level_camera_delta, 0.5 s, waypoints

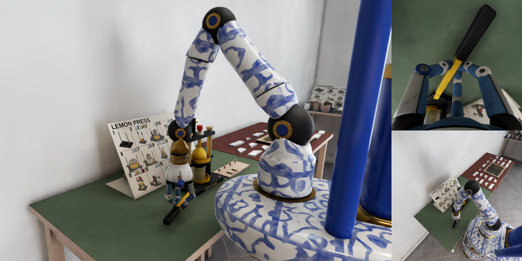R -47 451 790, -1 100 0, -92 -1 40, 4, tips 0 -17 146, 6 5 145, -4 5 145. Base. Camera 493, 1 24 97, 100 -2 0

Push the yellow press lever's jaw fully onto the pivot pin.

R507304507500494499528t500529482i470481470m532479468 B500500500
